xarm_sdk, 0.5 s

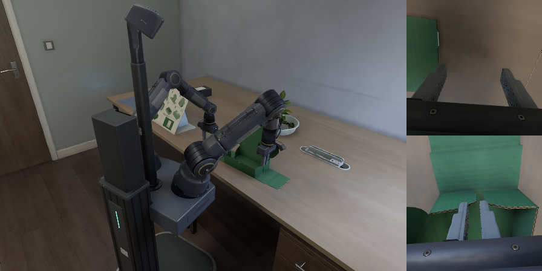R 495 -301 66, 3 6 -100, -99 16 -2, 14. L 557 96 44, 0 0 -100, 17 99 0, 72. Base. Camera -651 -725 848, 72 52 -46, 58 -81 0
right.set_servo_cartesian([495.3, -300.7, 66.0, -178.7, 3.9, -99.4])
right.set_gripper_position(112)
left.set_servo_cartesian([556.8, 96.0, 44.5, -179.9, -0.1, 170.3])
left.set_gripper_position(559)
base.move(0.0, 0.0, 0.0)

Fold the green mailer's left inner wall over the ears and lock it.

right.set_servo_cartesian([491.7, -300.5, 53.5, -179.8, 4.0, -99.5])
right.set_gripper_position(119)
left.set_servo_cartesian([556.3, 88.4, 8.8, -179.9, -0.1, 170.3])
base.move(0.0, 0.1, 0.0)
